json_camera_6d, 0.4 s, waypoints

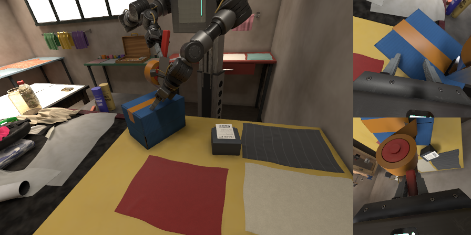R -62 -289 778, 33 92 -18, 72 -12 69, 22. L -99 -64 769, -55 58 60, 29 -54 79, 60. Base. Camera 1366, -8 -84 -54
{"right": {"position": [-0.062, -0.289, 0.778], "rotation": [-0.614, 0.361, 0.702, 0.715, -0.120, 0.688], "gripper": 0.022}, "left": {"position": [-0.099, -0.064, 0.769], "rotation": [-0.781, -0.610, -0.135, 0.287, -0.543, 0.789], "gripper": 0.060}, "base": [0.000, 0.000, 0.000]}

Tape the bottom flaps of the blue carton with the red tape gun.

{"right": {"position": [-0.055, -0.291, 0.781], "rotation": [-0.628, 0.371, 0.684, 0.706, -0.097, 0.701], "gripper": 0.000}, "left": {"position": [-0.095, -0.059, 0.775], "rotation": [-0.792, -0.596, -0.133, 0.285, -0.554, 0.782], "gripper": 0.060}, "base": [0.000, 0.000, -0.001]}
